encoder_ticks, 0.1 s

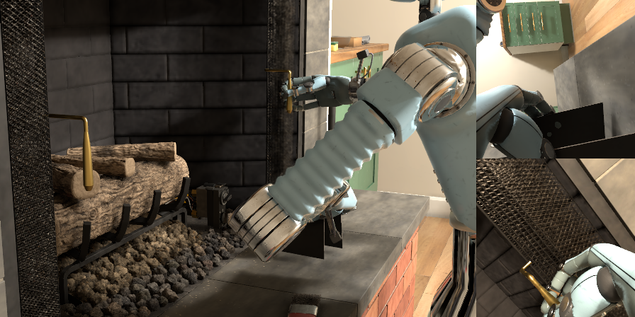R joints 2 42 38 137 40 -43 97, 574 -355 347, 66 73 -21, 74 -67 1, 0, tips 16 80 125, 24 91 125, 6 96 126, -12 101 121, -28 95 106. L joints 61 39 -76 124 4 -31 -22, 426 -173 98, 76 -31 -57, 37 93 0, 87, tips 16 -36 128, 25 -141 127, 6 -138 128, -11 -137 123, -28 -135 106. Torso joints 93. Camera -17 1281 548, 40 -89 -21, -91 -40 0
2073,2522,2480,3609,2505,1562,3154,0,16,80,125,24,91,125,6,96,126,-12,101,121,-28,95,106,2739,2493,1188,3464,2098,1693,1802,87,16,-36,128,25,-141,127,6,-138,128,-11,-137,123,-28,-135,106,93

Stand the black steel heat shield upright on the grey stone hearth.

2069,2522,2483,3610,2508,1559,3156,0,17,88,122,23,87,124,6,90,123,-12,97,121,-28,96,106,2728,2490,1185,3448,2088,1708,1798,71,16,-49,129,24,-123,128,6,-130,127,-11,-135,123,-27,-135,106,93
